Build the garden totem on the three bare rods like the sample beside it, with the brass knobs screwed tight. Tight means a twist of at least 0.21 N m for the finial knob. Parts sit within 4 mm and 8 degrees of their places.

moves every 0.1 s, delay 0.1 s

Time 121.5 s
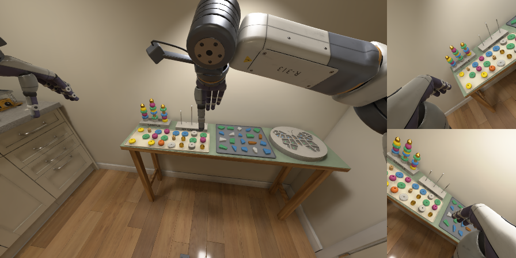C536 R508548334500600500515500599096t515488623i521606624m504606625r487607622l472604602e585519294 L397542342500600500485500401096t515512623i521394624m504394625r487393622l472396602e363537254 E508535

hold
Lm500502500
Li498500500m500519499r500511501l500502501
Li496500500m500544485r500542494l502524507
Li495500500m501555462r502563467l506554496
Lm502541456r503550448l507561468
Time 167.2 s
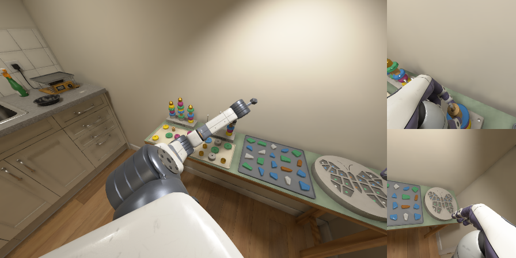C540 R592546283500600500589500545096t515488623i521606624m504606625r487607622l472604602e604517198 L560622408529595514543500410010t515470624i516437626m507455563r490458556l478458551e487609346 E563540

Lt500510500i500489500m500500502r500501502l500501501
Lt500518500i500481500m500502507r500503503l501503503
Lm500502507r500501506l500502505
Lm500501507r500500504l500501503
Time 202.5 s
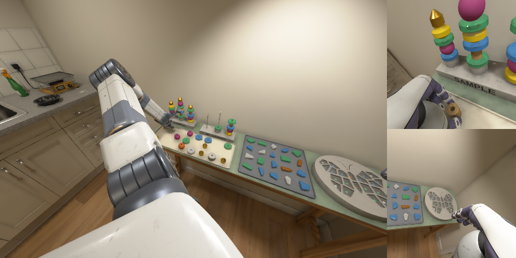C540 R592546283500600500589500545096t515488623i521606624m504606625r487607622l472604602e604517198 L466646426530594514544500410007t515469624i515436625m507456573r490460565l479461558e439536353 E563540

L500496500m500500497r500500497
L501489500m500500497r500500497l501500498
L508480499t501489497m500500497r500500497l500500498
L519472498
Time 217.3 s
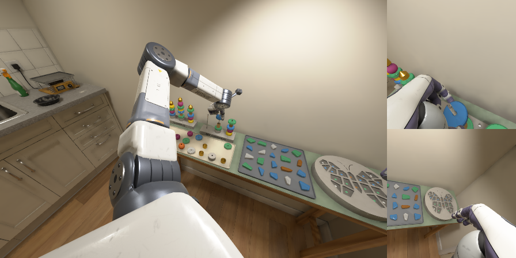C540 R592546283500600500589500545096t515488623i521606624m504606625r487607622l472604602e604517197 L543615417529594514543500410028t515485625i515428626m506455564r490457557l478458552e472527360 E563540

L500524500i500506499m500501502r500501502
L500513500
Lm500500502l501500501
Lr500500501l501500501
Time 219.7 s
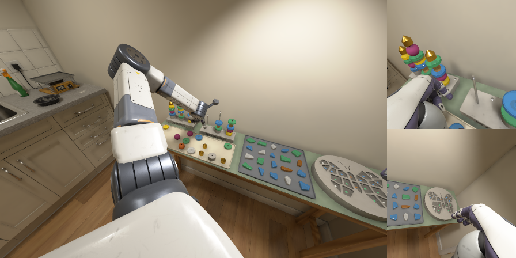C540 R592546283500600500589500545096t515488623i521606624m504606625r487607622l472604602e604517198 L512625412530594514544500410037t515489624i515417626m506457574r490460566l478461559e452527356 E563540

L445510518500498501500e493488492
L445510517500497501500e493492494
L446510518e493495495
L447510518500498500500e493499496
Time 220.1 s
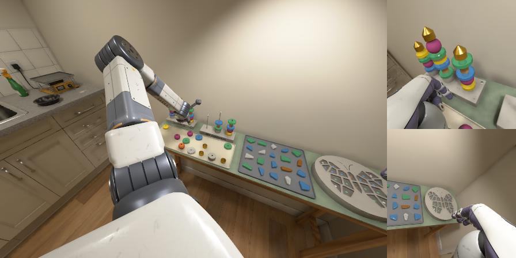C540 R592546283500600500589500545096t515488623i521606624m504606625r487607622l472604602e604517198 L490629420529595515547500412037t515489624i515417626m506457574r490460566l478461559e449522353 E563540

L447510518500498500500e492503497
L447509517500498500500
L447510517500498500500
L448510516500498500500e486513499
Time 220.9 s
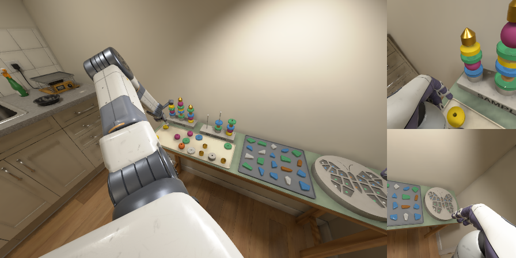C540 R592546283500600500589500545096t515488623i521606624m504606625r487607622l472604602e604517197 L453636432528595516550499414037t515489624i515417626m506457574r490460566l478461559e440528351 E563540

Le500501500
L500500500501499500500
hold
hold
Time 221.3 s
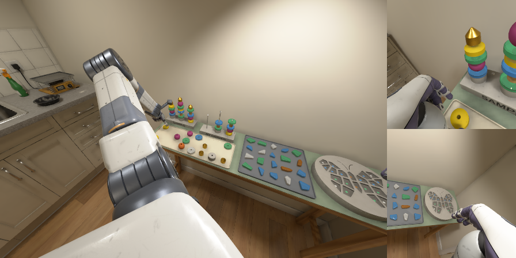C540 R592546283500600500589500545096t515488623i521606624m504606625r487607622l472604602e603517198 L451636433528595517551500414037t515489624i515417626m506457574r490460566l478461559e439529351 E563540

L500505500t500497500i500502500
L501511500
L501520501t500492499i500507499m500500498r500500497l501499498
L500524501t500499500i500501500m500500501r500501500l501500500
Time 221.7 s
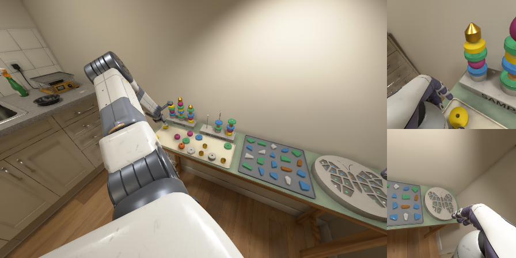C540 R592546283500600500589500545096t515488623i521606624m504606625r487607622l472604602e603517198 L451639433528595517551500414034t515487624i515419626m506457574r490460566l478461559e439531352 E563540

L501522500t500494499i500506499m500500499r500500499
L500515500500500500500t500502500i500499500m500500501r500500502l500500502
hold
L500502500r500500501
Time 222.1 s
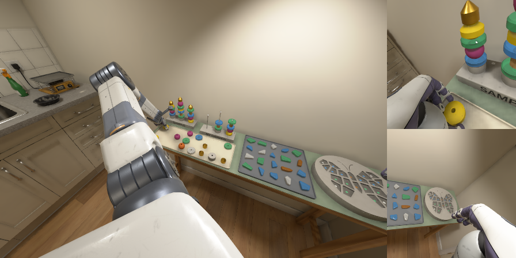C540 R592546283500600500589500545096t515488623i521606624m504606625r487607622l472604602e604517197 L451647433528595517551500414028t515483624i515423625m506457573r490460566l479461559e438538353 E563540

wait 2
Lt500495500i500505500
hold
Lt500495500i500505500
Lt500496500i500505500
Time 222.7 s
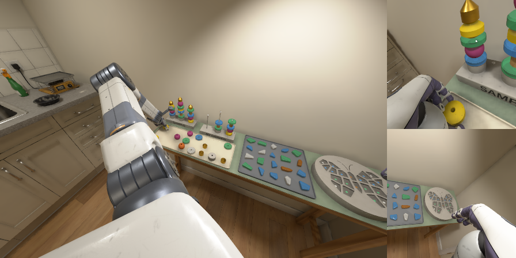C540 R592546283500600500589500545096t515488623i521606624m504606625r487607622l472604602e604517197 L451647433528595517551500414026t515482624i515425625m506457574r490460566l479461560e438538353 E563540

Li500505500
Lt500501500i500501500
Lt500497500i500504499r500500499l500500499
Lt500492499i500508498m500500497r500500497l500500497
L500499500t501488498i501511498l501500497
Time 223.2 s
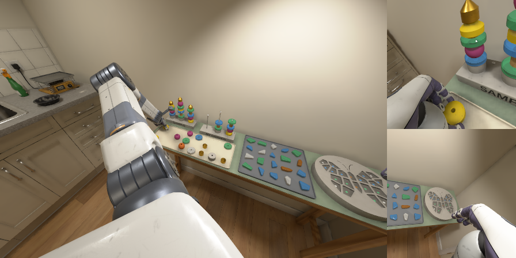C540 R592546283500600500589500545096t515488623i521606624m504606625r487607622l472604602e604517198 L451647433528595517551500414023t515480624i515428625m506457574r490460566l479461559e438538353 E563540

L500493500m500500497r500500497
L503485499t501488498i502511498m500500497r500500497l501499497
L514476497i501511498m500500497
L528471495500501500500m500500497r500500497l500500498
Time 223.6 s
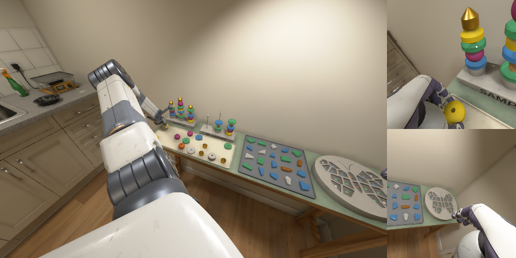C540 R592546283500600500589500545096t515488623i521606624m504606625r487607622l472604602e604517197 L452643433528595517551500414021t515479624i516429625m506457569r490460562l479460555e438536352 E563540

L540469493m500500497r500500497l500500498e514472498
L547471492499502500500
L549473492m500500497r500499497l500499498
L550473492500502500500
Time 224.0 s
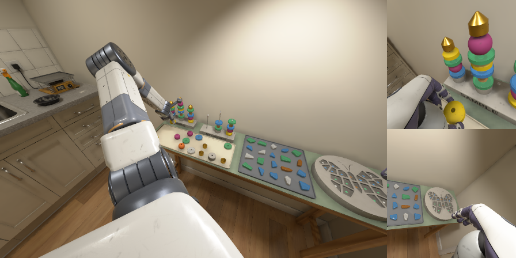C540 R592546283500600500589500545096t515488623i521606624m504606625r487607622l472604602e603517198 L468631430528595516550500413021t515479624i515429625m506457566r490460559l479460553e443526352 E563540

L549474491
L550473491500502499500m500499498r500499499l500499499e513486499
L550473491
L551473491500502500500
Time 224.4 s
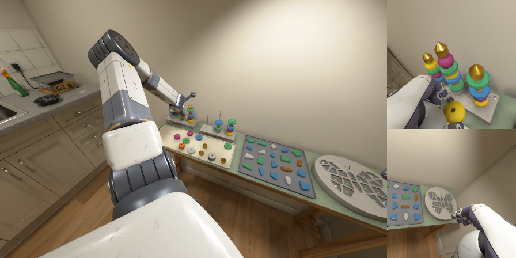C540 R592546283500600500589500545096t515488623i521606624m504606625r487607622l472604602e604517198 L488621426529595516548500412021t515479624i515429625m506456563r490459557l478459552e447519351 E563540

L551473492t500489498m500499500r499499499
L550473492500502500500e515493502
L550472492e518492503
L550472491499502499500e520492503
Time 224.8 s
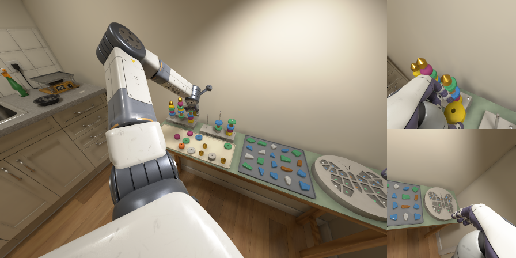C540 R592546283500600500589500545096t515488623i521606624m504606625r487607622l472604602e604517197 L508610423528595515546501411022t515479624i515429625m506455563r490458556l478458551e453516351 E563540

L550473491e522493503
L550475492500501500500e527493503
L550480492500502500500e532494504
L549487492e534495503
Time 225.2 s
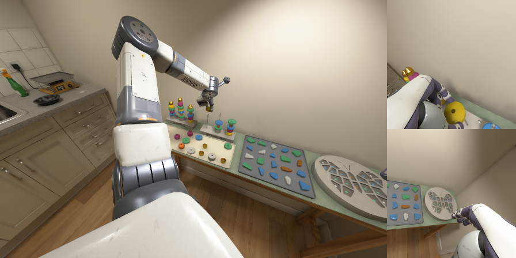C540 R592546283500600500589500545096t515488623i521606624m504606625r487607622l472604602e604517198 L528599419529595514545500411022t515479624i515429625m506455563r490458556l478458551e462513352 E563540

L539493494
L527498495
L513500498
hold
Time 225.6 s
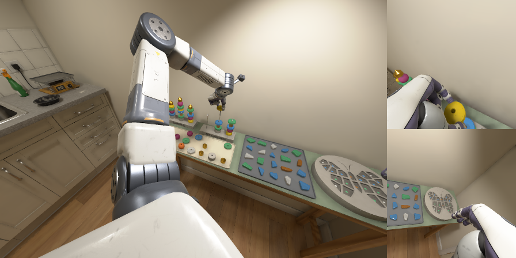C540 R592546283500600500589500545096t515488623i521606624m504606625r487607622l472604602e603517198 L542597416529595514544500410022t515479624i515429625m506455563r490458556l478458551e474511353 E563540

hold
L499500500
hold
L499501500
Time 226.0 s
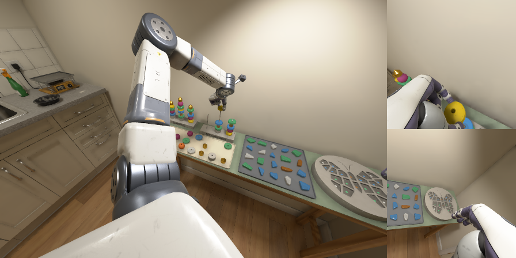C540 R592546283500600500589500545096t515488623i521606624m504606625r487607622l472604602e604517198 L543597416529595514544500410022t515479624i515429625m506455563r490458556l478458551e475511353 E563540

L498504500
L498507500
L499511500
L500513500
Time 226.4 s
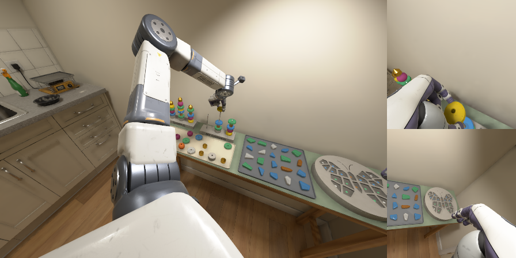C540 R592546283500600500589500545096t515488623i521606624m504606625r487607622l472604602e604517198 L542599416529595514544500410022t515479624i515429625m506455563r490458556l478458551e475512354 E563540

L500514500
L500518500
L499526500
L499531501e512512507
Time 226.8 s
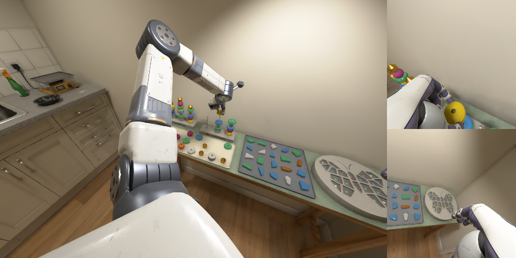C540 R592546283500600500589500545096t515488623i521606624m504606625r487607622l472604602e603517198 L542605416529595514544500410022t515479624i515429625m506455563r490458556l478458551e477515355 E563540

L500533501
L500528500
L499521500
L499511500
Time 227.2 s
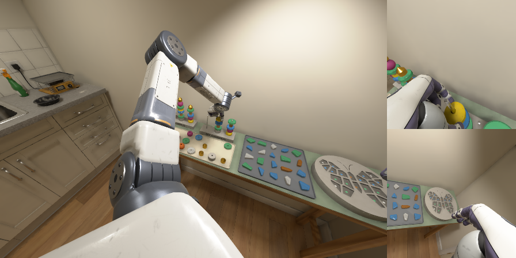C540 R592546283500600500589500545096t515488623i521606624m504606625r487607622l472604602e603517197 L542618416529595514544500410022t515479624i515429625m506455563r490458556l478458551e481520358 E563540

hold
hold
hold
hold
Lt501494499i501505499
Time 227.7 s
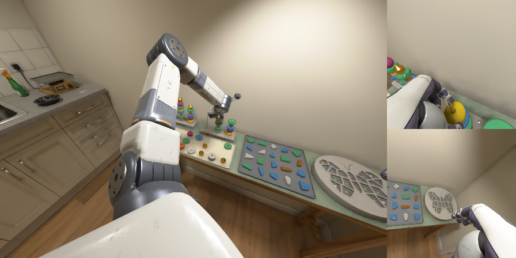C540 R592546283500600500589500545096t515488623i521606624m504606625r487607622l472604602e604517198 L542619416529595514544500410022t515479624i515429625m506455563r490458556l478458551e482522359 E563540

Lt500499500i500500501
Lt500502500i500498500
Lt500504500i500496500
Lt500510500i500489499m500501503r500501502l500501501
Lt500510500i500489500m500501507r501503503l500500503
Lt500506500m500502507r500501506l500501503
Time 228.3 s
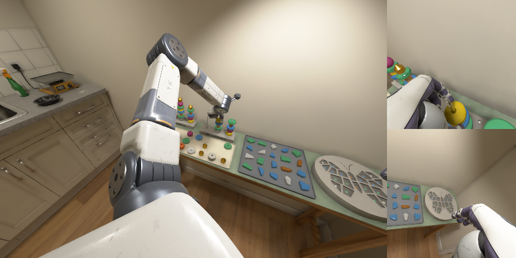C540 R592546283500600500589500545096t515488623i521606624m504606625r487607622l472604602e604517197 L542620416529595514544500410030t515484624i515424626m506455564r490458556l478459551e482522359 E563540

Lm500500506r500501504l501503504
Lm500500505r500500503l501502505
Lr500500502
L497501499r500500502l500499503
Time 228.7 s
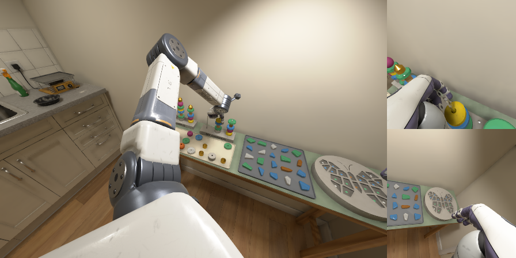C540 R592546283500600500589500545096t515488623i521606624m504606625r487607622l472604602e604517198 L542620416529595514544500410039t515491624i515416626m506456572r490460562l478461556e482522359 E563540

L491501496r500500502l500500502
L480502491r500500502
L468504486r500500502e471497497
L458509483500499501500e466498496
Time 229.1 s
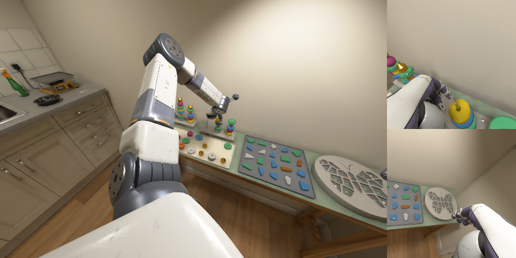C540 R592546283500600500589500545096t515488623i521606624m504606625r487607622l472604602e603517197 L539620415529595514544500410039t515491624i515416626m506456574r490460565l478461560e478521359 E563540

L453513483500498501500e466500496
L452517484499497501500e469502496
L452518485499497502500e474500495
L451518485499497502500e472502494
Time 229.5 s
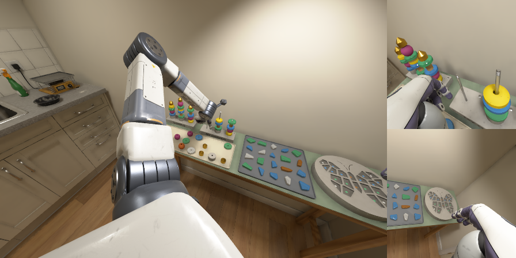C540 R592546283500600500589500545096t515488623i521606624m504606625r487607622l472604602e604517198 L521625409528595514546500411039t515491624i515416626m506456574r490460566l478461560e465521357 E563540

L451518485499498502500e471503493
L453518485499498501500e474505493
L455517485499497502500e476504493
L462514488e478505493
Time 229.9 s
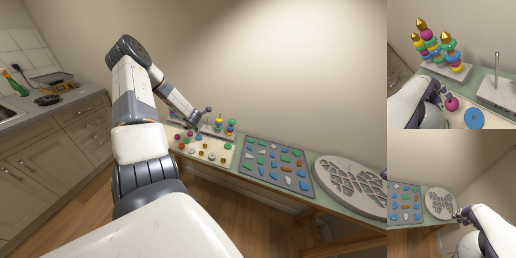C540 R592546283500600500589500545096t515488623i521606624m504606625r487607622l472604602e604517198 L501632403526596514548500412039t515491624i515416626m506456574r490460566l478461560e453522355 E563540

L473510492e484504495
L484507495500499501500
hold
hold
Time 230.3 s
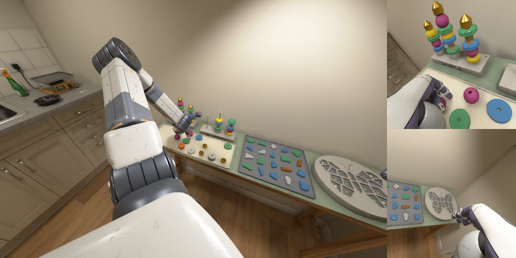C540 R592546283500600500589500545096t515488623i521606624m504606625r487607622l472604602e604517198 L490636399524596514550500414039t515491624i515416626m506456574r490460566l478461560e447523353 E563540

hold
L500505500
L500511500
L500520500
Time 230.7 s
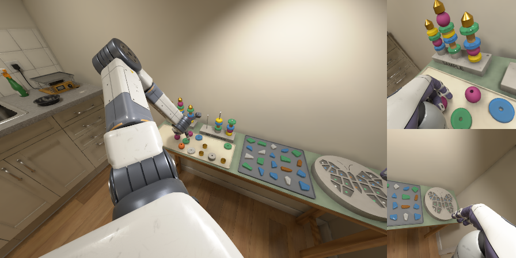C540 R592547283500600500589500545096t515488623i521606624m504606625r487607622l472604602e604517198 L489637399523596514551501414039t515491624i515416626m506456574r490460566l478461560e447524353 E563540

L501525500
L501523500
L500516500
L500507500
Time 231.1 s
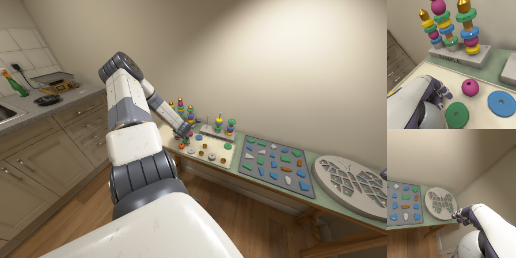C540 R592547283500600500589500545096t515488623i521606624m504606625r487607622l472604602e604517197 L489646399523596514551500414039t515491624i515416626m506456574r490460566l478461560e446533355 E563540

L500502500
hold
hold
Lt500495500i500504500
hold
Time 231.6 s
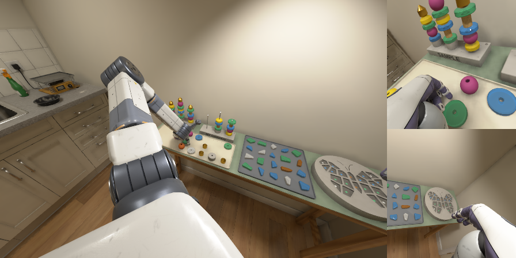C540 R592547283500600500589500545096t515488623i521606624m504606625r487607622l472604602e604517198 L489648399523596514551500414039t515490624i515416626m506456574r490460566l478461560e445535356 E563540

Li500505500
Lt500496500i500505500
Li500505500
Lt500497500i500505500
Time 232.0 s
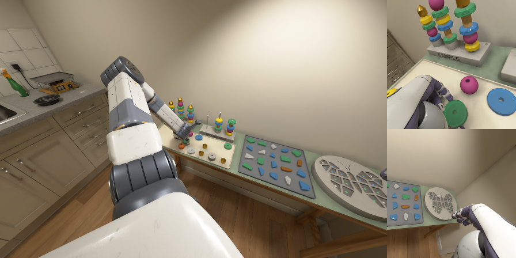C540 R592546283500600500589500545096t515488623i521606624m504606625r487607622l472604602e604517198 L489648399523596514551500414030t515485624i515423626m506456574r490460566l478461560e445535356 E563540

Lt500496500i500506500
Lt499500500i500501500
Lt500496499i500504499l501500499
Lt501491499i501508498m500500497r500500497l501500497
hold
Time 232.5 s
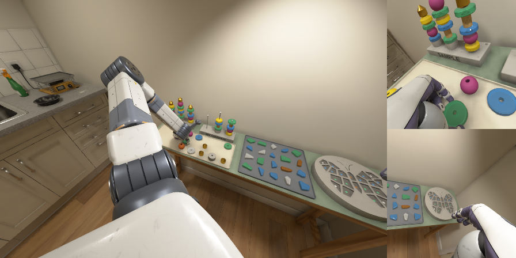C540 R592547283500600500589500545096t515488623i521606624m504606625r487607622l472604602e604517198 L489647399523596514551500414028t515484624i515425626m506456574r490460566l479461560e445535356 E563540

Lt501491499i501509499m500500497r500500497l501500497
Lm500500497r500500497l501499497
Lm500500497
Lm500500497r500500497l500500498
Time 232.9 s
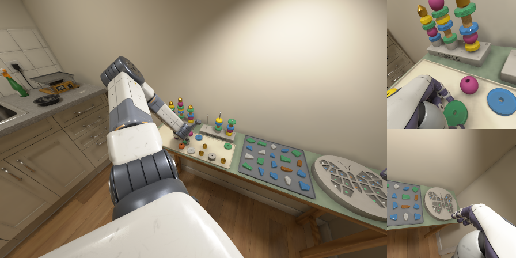C540 R592547283500600500589500545096t515488623i521606624m504606625r487607622l472604602e604517198 L489648399523596514551500414026t515483624i515426625m506456570r490460562l479461556e445535356 E563540

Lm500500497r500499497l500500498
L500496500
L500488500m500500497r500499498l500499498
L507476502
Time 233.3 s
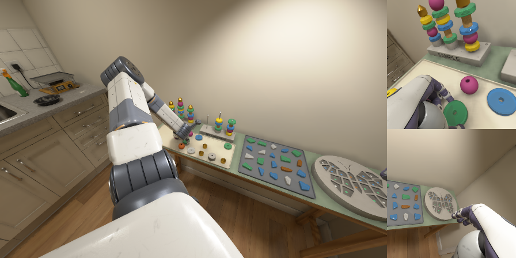C540 R592547283500600500589500545096t515488623i521606624m504606625r487607622l472604602e604517197 L489647399523596514551500414026t515483624i515426626m506456566r490460559l479460553e445535356 E563540

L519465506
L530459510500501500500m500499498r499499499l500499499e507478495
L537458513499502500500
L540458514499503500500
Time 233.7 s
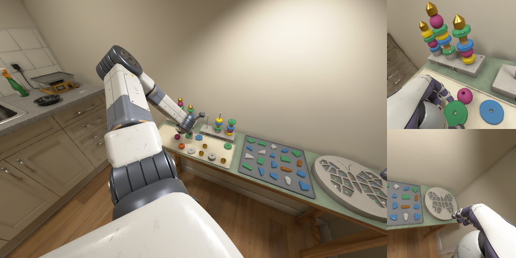C540 R592546283500600500589500545096t515488623i521606624m504606625r487607622l472604602e604517198 L496635401524596514550501414026t515483624i515426626m506456564r490459557l479459552e447527354 E563540

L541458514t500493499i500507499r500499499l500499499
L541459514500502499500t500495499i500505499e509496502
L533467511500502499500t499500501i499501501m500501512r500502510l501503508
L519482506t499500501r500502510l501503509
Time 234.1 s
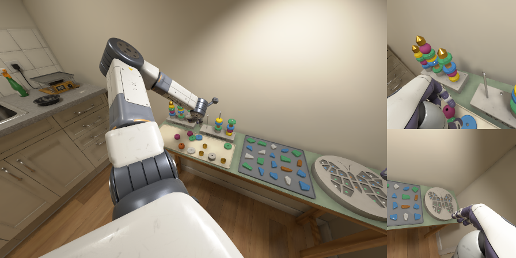C540 R592546283500600500589500545096t515488623i521606624m504606625r487607622l472604602e604517198 L512618406524596513548500412011t516472623i516438624m506455563r490458556l478458551e450523354 E563540

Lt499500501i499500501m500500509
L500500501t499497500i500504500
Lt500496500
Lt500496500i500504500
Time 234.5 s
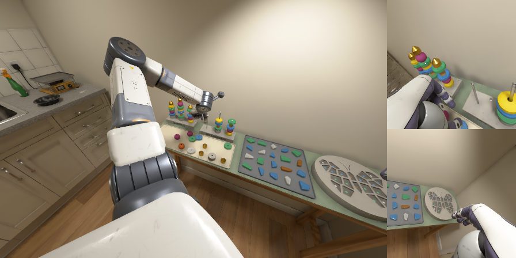C540 R592546283500600500589500545096t515488623i521606624m504606625r487607622l472604602e604517198 L517614408525596512547500412010t515472624i515438625m506456574r490460566l479461560e451523354 E563540

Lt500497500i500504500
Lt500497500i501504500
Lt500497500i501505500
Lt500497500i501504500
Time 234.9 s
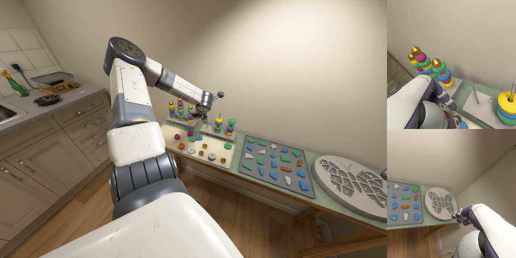C540 R592546283500600500589500545096t515488623i521606624m504606625r487607622l472604602e603517198 L517614408525596513547500412003t515468624i516443625m506456574r490460566l479461560e451523354 E563540

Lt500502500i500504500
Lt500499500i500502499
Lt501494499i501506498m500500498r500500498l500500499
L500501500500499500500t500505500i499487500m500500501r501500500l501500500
